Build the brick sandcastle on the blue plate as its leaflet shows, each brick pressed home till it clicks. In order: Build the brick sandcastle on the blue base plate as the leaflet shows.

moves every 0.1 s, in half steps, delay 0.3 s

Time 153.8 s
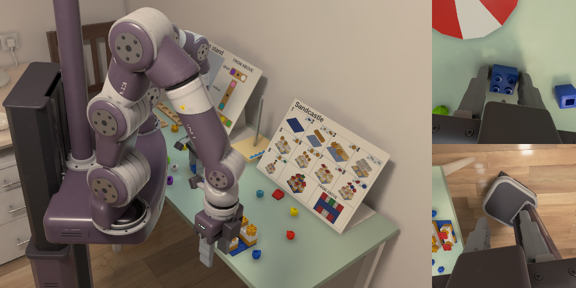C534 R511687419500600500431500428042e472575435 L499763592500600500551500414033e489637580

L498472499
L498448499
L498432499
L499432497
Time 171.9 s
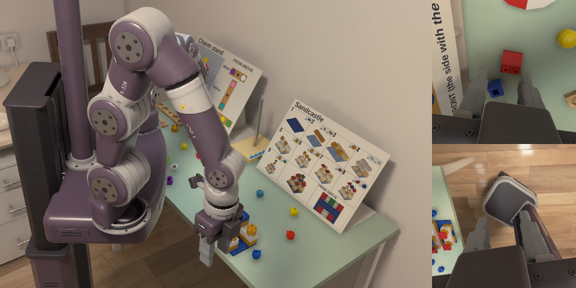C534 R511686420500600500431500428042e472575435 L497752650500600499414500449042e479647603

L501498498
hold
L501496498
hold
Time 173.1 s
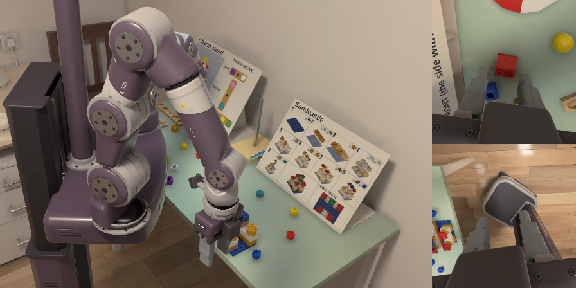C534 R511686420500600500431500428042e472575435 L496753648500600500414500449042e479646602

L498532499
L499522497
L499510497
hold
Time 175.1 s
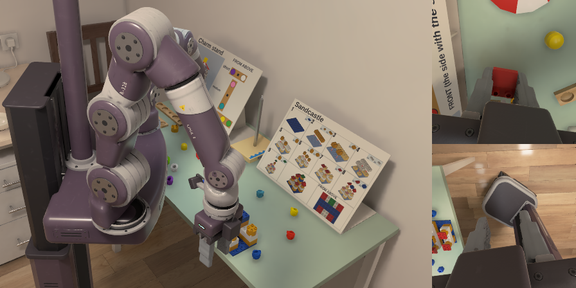C534 R511687419500600500431500428042e472575435 L495748647500600500414500449031e478642600

L499496497
L499496497
hold
hold
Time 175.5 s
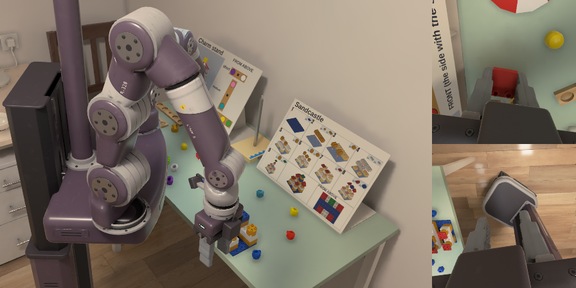C534 R511686419500600500431500428042e472575435 L495748647500600500414500449031e478642600

L509484467
L521474435
L531474409500498500500
L535482391
L538486383498498499500
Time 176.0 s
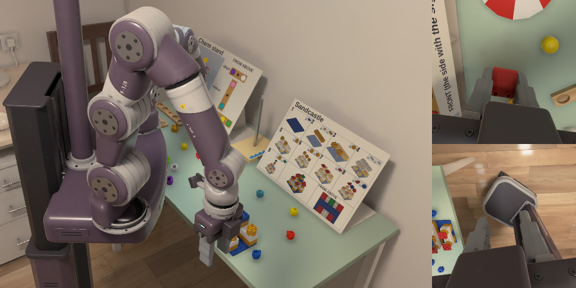C534 R511686420500600500431500428042e472575435 L497746643500600500414500449031e478640599

L538488383
L537488381496498498500
L537486381
L537486381498498499500
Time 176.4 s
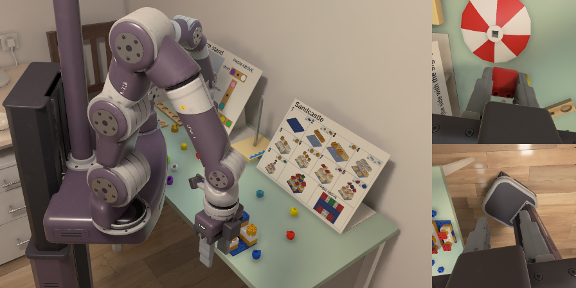C534 R511687419500600500431500428042e472575435 L504742620500600501415500447031e484628588

L537488381497498501500
L539488381496498500500
L539488381496498498500
L537488381
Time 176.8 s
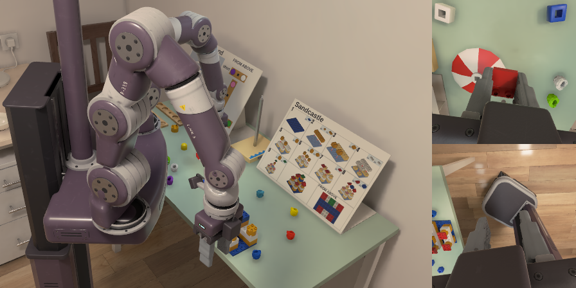C534 R511686419500600500431500428042e472575435 L512740595500600501416500446031e490621575

L537486381498498499500
Re500498500 L537486381496498498500e515490423
L537488381496498498500
L537488381496498498500
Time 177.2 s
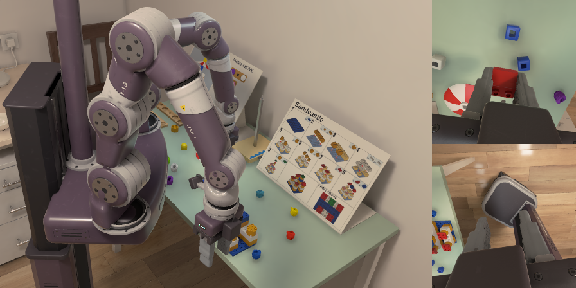C534 R511687419500600500431500428042e472575435 L520738574500600501416500445031e496616560

L537488381496498500500
L539488381496498500500
L537488381496498498500
L537486381496498498500
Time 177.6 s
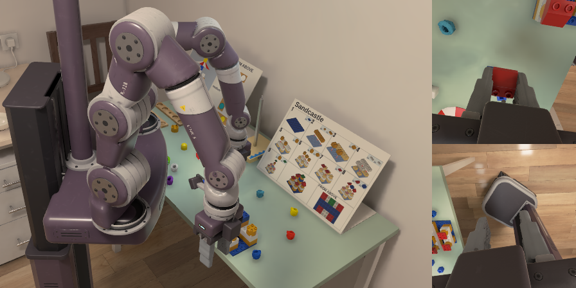C534 R511687419500600500431500428042e472575435 L529735546500600501417501444031e500614543

L536488382
L535500386497498501500
L531514400
L518536436496498498500
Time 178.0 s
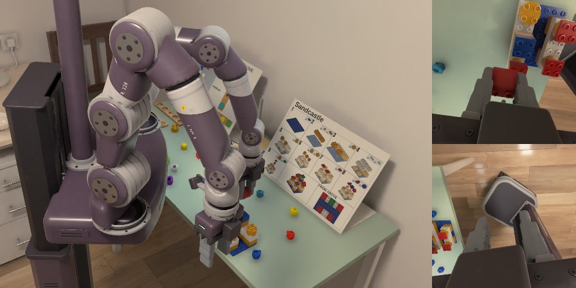C534 R511687419500600500431500428042e472575435 L537732521500600501418501442031e503614528

L507550475
L500536496
hold
L497500501
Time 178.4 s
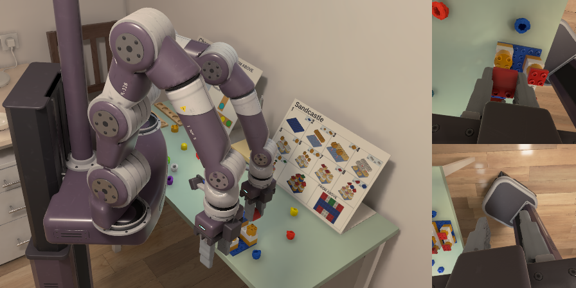C534 R511687419500600500431500428042e472575435 L542738504499600501419500441031e507620517

hold
hold
hold
L498500504
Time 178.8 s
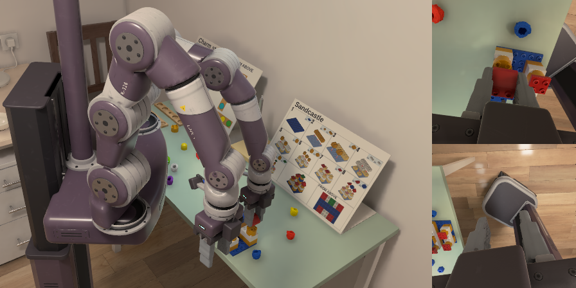C534 R511687419500600500431500428042e472575435 L542741503500600500419500441031e509624516

L498500504
hold
L499498502
hold
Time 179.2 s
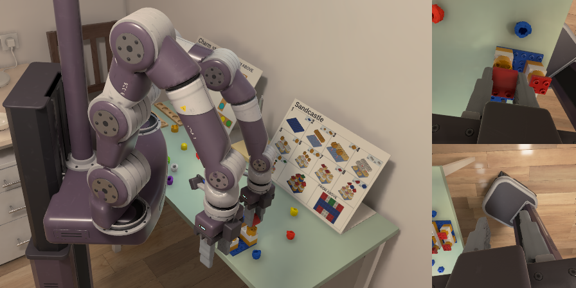C534 R511687419500600500431500428042e472575434 L543741504500600500419500441031e509624516

hold
L498512504501498503500
L498522504502498505500
L499524502
L499520502
L497514503
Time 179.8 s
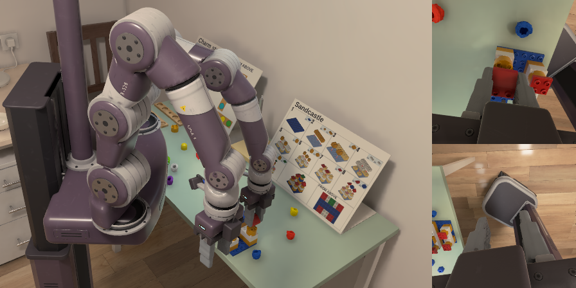C534 R511687419500600500431500428042e472575435 L543742504499600500419499441031e510625516

L497508503
L497504501
hold
hold
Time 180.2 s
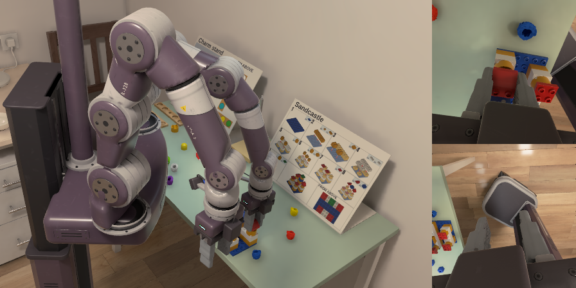C534 R511687419500600500431500428042e472575435 L543747504497600501420498441031e512629515

L497506501
L497512501
L496516500
L495516502
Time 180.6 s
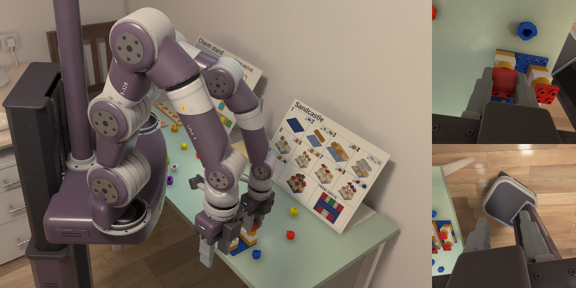C534 R511687419500600500431500428042e472575434 L543747504498600501420499441031e512629515

hold
hold
hold
L497510501500500500500
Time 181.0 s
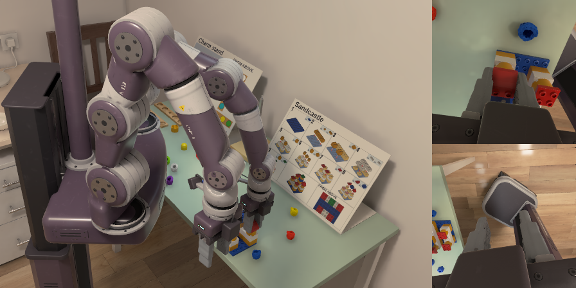C534 R511687419500600500431500428042e472575434 L543748504499600501420500440031e512630515

L497504501
L497502501
L497502501500500500511
hold
hold
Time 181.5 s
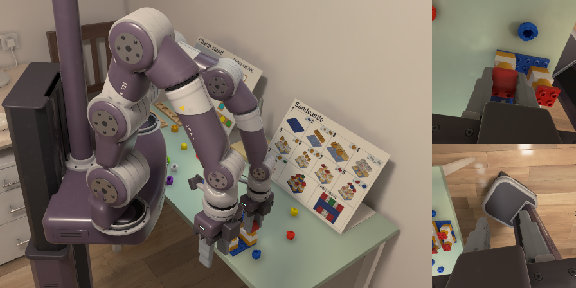C534 R511687419500600500431500428042e472575434 L543748504499600501420500440031e512630515

L500498500
hold
hold
hold
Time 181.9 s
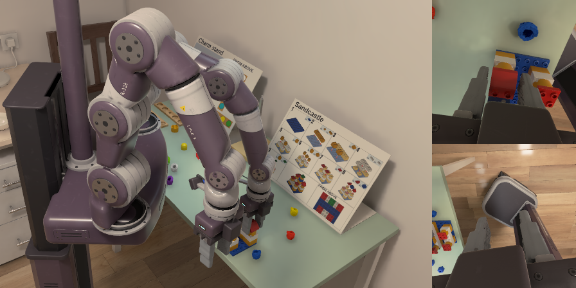C534 R511687419500600500431500428042e472575435 L543749504499600501420500440042e512630515

L499460502
L497424505500498500500
L486420531500490500500
L472438562500484500500
L460466592499480502500e470458556
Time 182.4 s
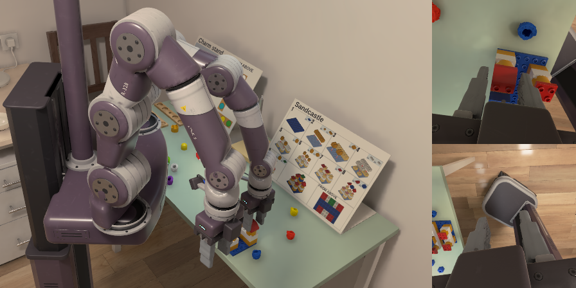C534 R511687419500600500431500428042e472575435 L543743504499600501420500440042e511628515

L454490611501480503500e474476565
L450504618502480501500e480486568
L448510617502480501500e483492567
L447512616502480501500e482498569
